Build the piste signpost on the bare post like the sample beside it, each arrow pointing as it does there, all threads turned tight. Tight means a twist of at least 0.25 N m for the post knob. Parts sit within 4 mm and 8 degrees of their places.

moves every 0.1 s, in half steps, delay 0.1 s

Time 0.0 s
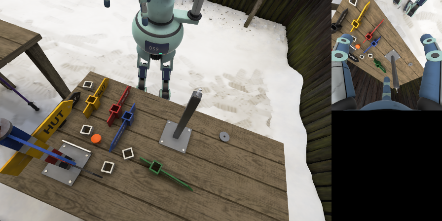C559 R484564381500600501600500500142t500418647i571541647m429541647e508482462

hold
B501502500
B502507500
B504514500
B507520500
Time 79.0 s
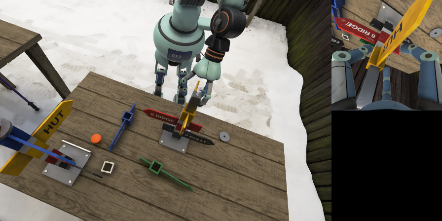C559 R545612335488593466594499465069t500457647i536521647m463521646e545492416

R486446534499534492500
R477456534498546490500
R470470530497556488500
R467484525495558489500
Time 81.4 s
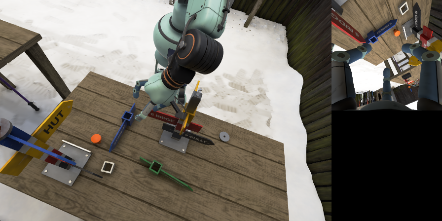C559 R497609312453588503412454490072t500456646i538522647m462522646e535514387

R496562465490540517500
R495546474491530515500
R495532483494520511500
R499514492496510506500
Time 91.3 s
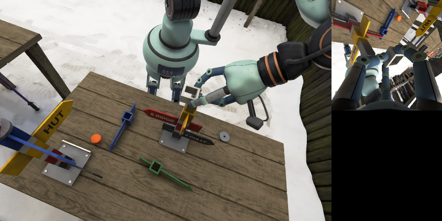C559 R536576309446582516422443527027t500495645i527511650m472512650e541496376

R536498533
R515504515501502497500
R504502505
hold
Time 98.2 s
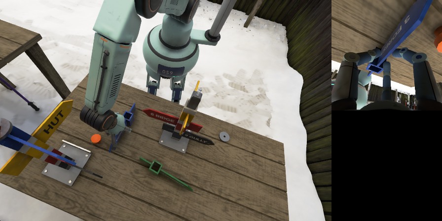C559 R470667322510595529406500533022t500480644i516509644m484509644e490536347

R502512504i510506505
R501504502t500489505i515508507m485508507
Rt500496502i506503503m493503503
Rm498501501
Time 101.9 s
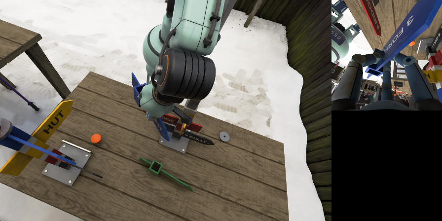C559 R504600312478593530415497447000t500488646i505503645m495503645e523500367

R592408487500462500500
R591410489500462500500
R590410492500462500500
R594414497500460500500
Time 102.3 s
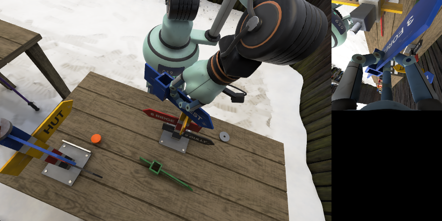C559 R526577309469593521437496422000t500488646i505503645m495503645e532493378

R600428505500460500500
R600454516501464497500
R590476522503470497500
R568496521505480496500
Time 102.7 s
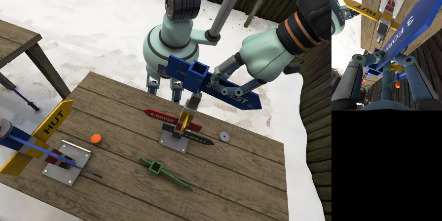C559 R545566311466593512459497409000t500488646i505503645m495503645e537491383

R542506517503490497500
R518506507501496497500
hold
hold
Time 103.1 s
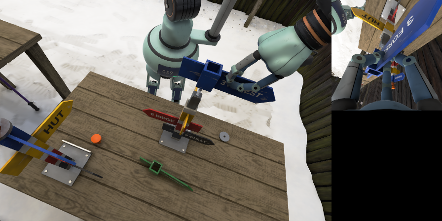C559 R553567314466594511466499406000t500488646i505503645m495503645e539491385

R497510499
R497522499
R494538496
R491550495
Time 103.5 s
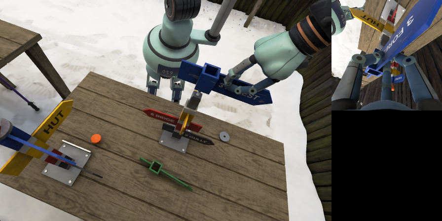C559 R552570313467594511466499406000t500488646i505503645m495503645e539491384

R494546496
R497538499
R500532500
R500534500
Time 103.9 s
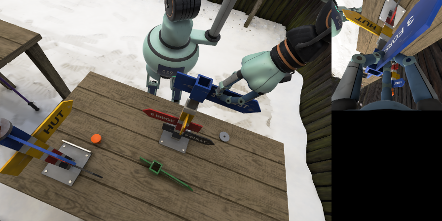C559 R551580313467594511465499406000t500488646i505503645m495503645e540492381

R500546500
R502556499
R502546499
R501532502
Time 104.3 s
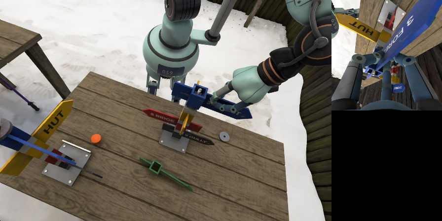C559 R551590313466593511465499406000t500488646i505503645m495503645e541494378

R501516502
hold
hold
hold
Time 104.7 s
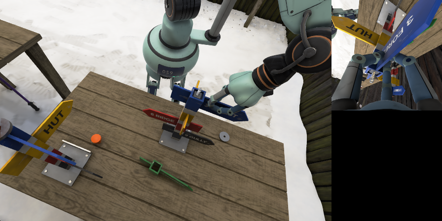C559 R551594313466594511466499406000t500488646i505503645m495503645e542495377

R500500500t500497498i495497494m503498495
Rt500489497i509505500m491504500
Rt500490496m491505500
Rt500489496i510506501m489507501
Rt500493502i512507502m488507502
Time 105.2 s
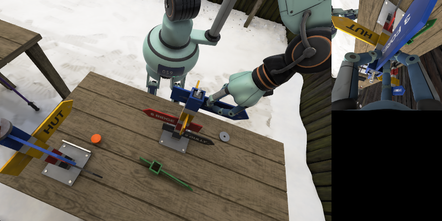C559 R551594313467594511466499406014t500479643i510506644m490506644e542495377

Rt500497505i512507502m489507502
hold
hold
hold
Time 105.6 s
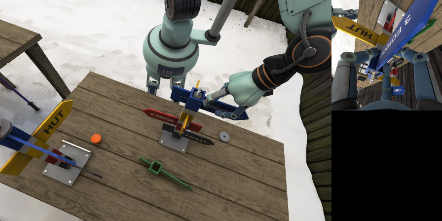C559 R551594313466594511466499406037t500473646i523513647m477513646e542495377

R504488498t500494500i505503500m495503500
R513472499t500485500i512507500m488507500
R527450502499496498500
R543436508500488496500
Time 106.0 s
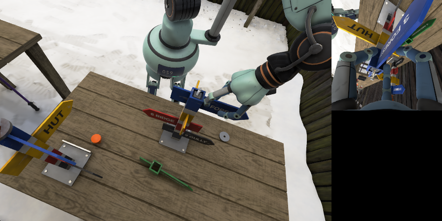C559 R552591313467594511466499406050t500467647i529517647m472517647e542495378

R561454530502472488500
R577484552502456484500
R578516560501450482500m499500500
R570546557504450483500
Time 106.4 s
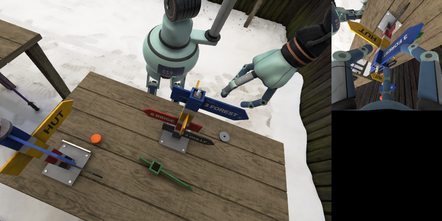C559 R566582319472596505486501401067t500458646i536521647m464521647e542491386

R564574542506450484500
R561594526507454486500
R556608513509458490500
R551614502508460492500
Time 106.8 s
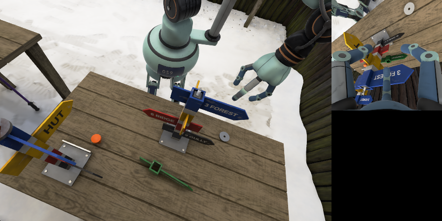C559 R580596329482598500523504403068t500458646i536521647m464521647e545491387

R544614492507460491500
R540616487506460489500
R540614481504458489500
R540612476503456488500
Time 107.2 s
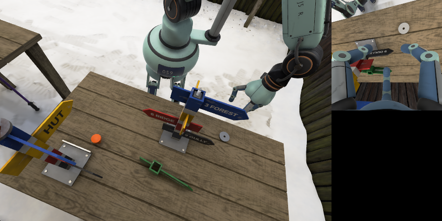C559 R591621328488599501552508415068t500458646i536521647m464521647e556500375

R540610476501456487500
R536608478499456487500
R532602482500462489500
R526598484499470492500
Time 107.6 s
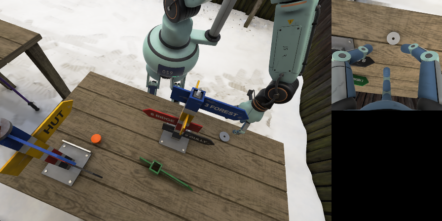C559 R599645324496600501577504436068t500458646i536521647m464521647e566514363

R514574492498482494500
R506548498
R499522498499498498500
hold
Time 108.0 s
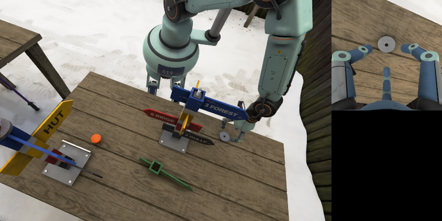C559 R603662322500600500586500449068t500458646i536521647m464521647e571526356

R500500500
hold
hold
hold
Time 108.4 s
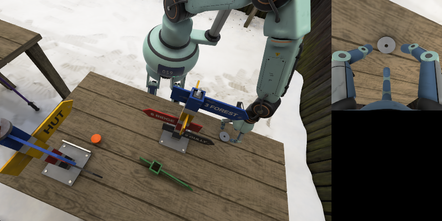C559 R603663322500600500586500450068t500458646i536521647m464521647e571527356

R500506500
R500516500
R498532501
R498544501
R499552498
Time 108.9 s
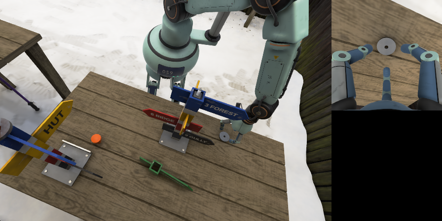C559 R603668322500600500586500449068t500458646i536521647m464521647e573531354

R498552501
R498542501
R500526500
R500512500
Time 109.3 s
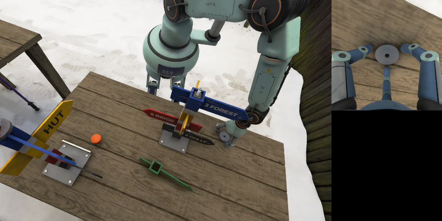C559 R603677322500600500586500449068t500458646i536521647m464521647e574538352

hold
Rm500501500
hold
Rt500505500i495498500m505498500
Rt500512500i490495500m510495500
Rm510495500
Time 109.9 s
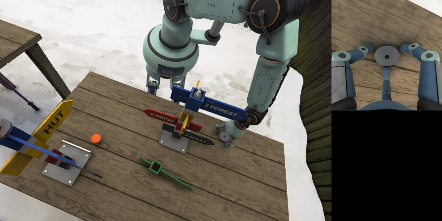C559 R603678322501600500586500449067t500459646i536520646m464520646e574538351

R500508500t500512500i490494500m510494500
Rt500503500i498499500m502499500
Rt500512496i484491494m516491494
Rt500524489i469483484m530483484
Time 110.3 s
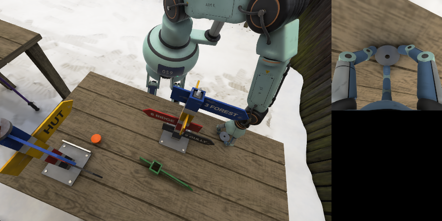C559 R603677322500600500586500449052t500467647i530517647m471517647e574538351

Rt500533483i460477475m539477474
R501504502t500531484i462478476m538478475
R501488502t500530485
R500470500t500525488i467481479m534482479
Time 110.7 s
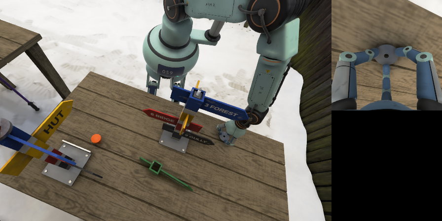C559 R603677322500600500586500450039t500473644i524515645m475513644e574538351

R497432497t500526487i467480478m534482478
R489400500500496500500
R476382506500492500500
R465374511501492502500
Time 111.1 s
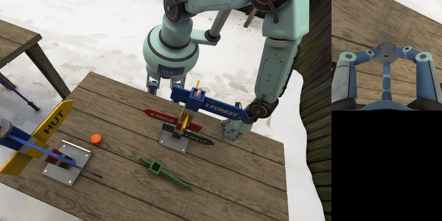C559 R601660322500600500587500451039t500473644i524514645m476514645e571527356

R454372515503490503500
R450374521503488503500
R447376523503486501500
R444378526503486501500
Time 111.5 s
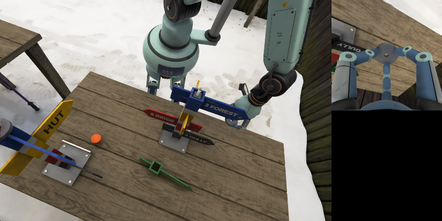C559 R591632325500600500591500459039t500473644i524514645m476514645e558506368

R443378524501486502500
R441376521501488502500
R439374515501490502500
R436378503498492501500
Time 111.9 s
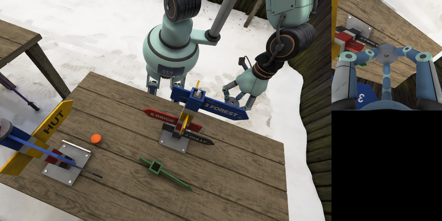C559 R579605330500600500595500468039t500473644i524514645m476514645e543491385

R433386485498494501500
R423390468496498502500
R413404450
R405426441499502503500
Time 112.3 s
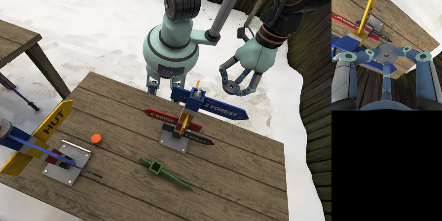C559 R563581326500600498596499471039t500473644i524514645m476514645e532485400

R398456439501504502500
R399486448503506501500
R422508466503506501500
R451518482503504501500
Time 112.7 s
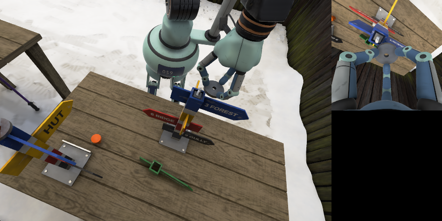C559 R542573314500600499595499468039t500473644i524514645m476514645e530485398

R477512492
hold
R499502498
hold
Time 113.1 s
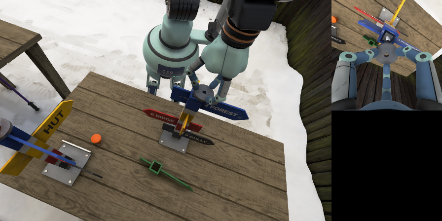C559 R538575312500600500594500467039t500473644i524514645m476514645e529486395

R500500500
hold
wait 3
R502500504
R501500508
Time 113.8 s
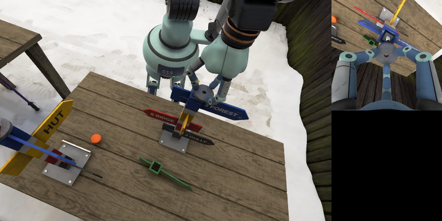C559 R538576312500600500594500467039t500473644i524514645m476514645e529486395

R500502511502500499500
R498502512
R498504510501500497500
R500504511
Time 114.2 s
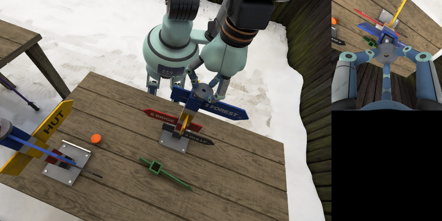C559 R538576315500600501594500467039t500473644i524514645m476514645e529486396

R500502511502500499500
R500502511
R498504512502500499500
R498504512
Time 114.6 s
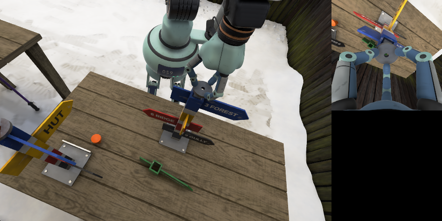C559 R538577317501600501594499467039t500473644i524514645m476514645e529485398

R499504509501500497500
R501506506
R499508503
R499510503
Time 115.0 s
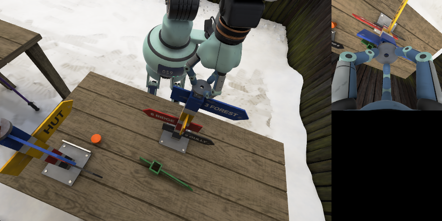C559 R538578319503600502594498467039t500473644i524514645m476514645e528485399

R500510500
R500498500
hold
hold
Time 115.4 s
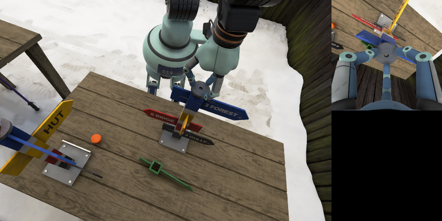C559 R538579319503600502594498467039t500473644i524514645m476514645e528485398

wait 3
R501500502
R501500502498500501500
R501502502496500502500
R501506502
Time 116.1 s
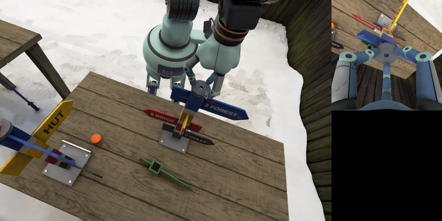C559 R538579319502600501594498467039t500473644i524514645m476514645e528485399

R501510502
R501512502
R501512502
R501512502
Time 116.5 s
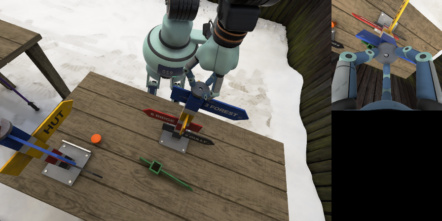C559 R538580319502600500594498467039t500473644i524514645m476514645e528485399

R501510502
R501510502
R501512502
R501512502
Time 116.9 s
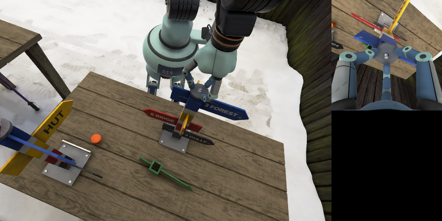C559 R538583319502600500594498467039t500473644i524514645m476514645e529485398

R501512502
R501510502
R501510502
R500500500
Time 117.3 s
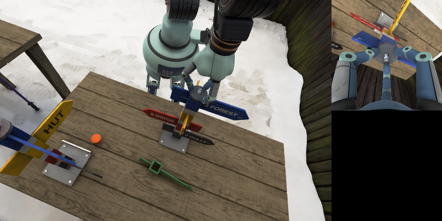C559 R538585319502600500594498467039t500473644i524514645m476514645e529485398

hold
hold
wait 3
R501500502t500495500i495497497m506497497
Rt500478500i513508500m487508500
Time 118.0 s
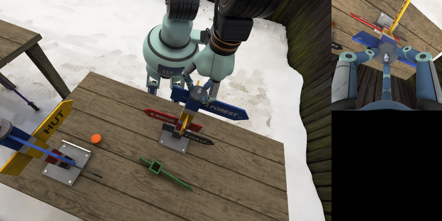C559 R538585319502600500594498467039t500473644i524514645m476514645e529485397

Rt500477500
Rt500478500i515509501m486509501
Rt500495501i512507501m488507501
Rt500502502i506503501m494504501
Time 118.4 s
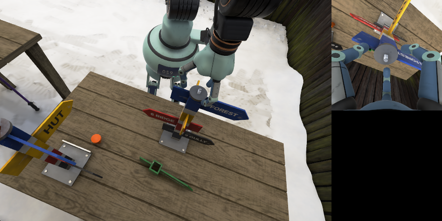C559 R538585319502600500594498467075t500449644i537522645m463521645e529485398

Rt500505502i502501501m497501501
Rm500500501
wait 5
R499500498
hold
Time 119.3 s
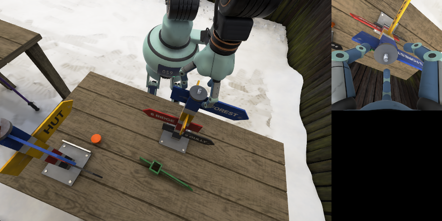C559 R538585319502600500594498467079t500453646i541524646m459524647e529485397

hold
hold
R498486501t500505500i496497500m504498500
R494468502
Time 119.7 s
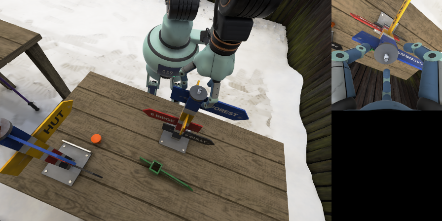C559 R538584319502600501594498467078t500453646i541524646m459524647e529485397

R473458507503500501500t500505500i496497500m504497500
R444464516507500501500t500505500i496498500m504497500
R418508527512498502500i496498500m504497500
R399554533514498503500i496498500m504498500
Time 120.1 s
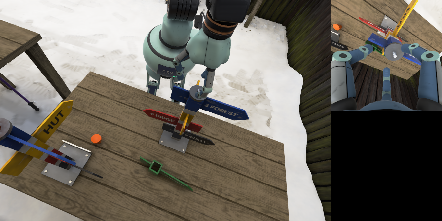C559 R529577322502600504594500467066t500460647i536521646m464520647e528484401

R393584531512502502500t500512497i485492496m515492496
R397592523509504501500t500504499i495497499m505497499
R400594506506504499500t500498501i502501501m498501501
R402598485502506499500
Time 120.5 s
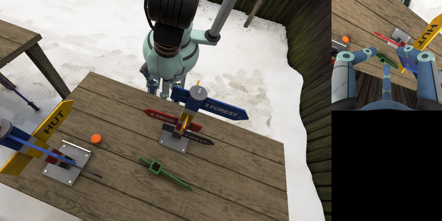C559 R507595327502599512594502466047t500467645i527516645m473515645e524486394

R410602467500508500500t500496501
R415606458498510501500m498501500
R426608455499508503500
R432614457499506503500
